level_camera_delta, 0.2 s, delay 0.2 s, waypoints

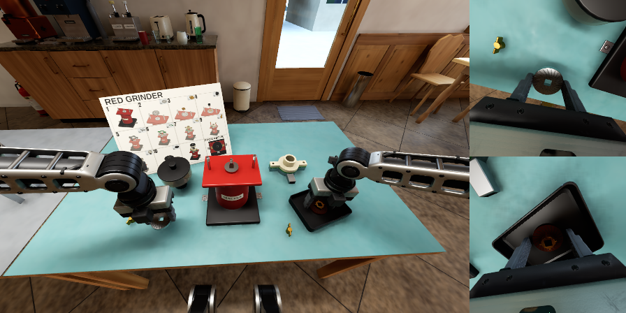R 280 486 249, 0 100 0, 100 0 -5, 70. L -209 436 183, 0 100 0, 99 0 14, 57. Base. Head 0 46. Camera 504, 0 72 70, 100 0 0

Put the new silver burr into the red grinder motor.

R500499500 L505398503500500501490 B500500500
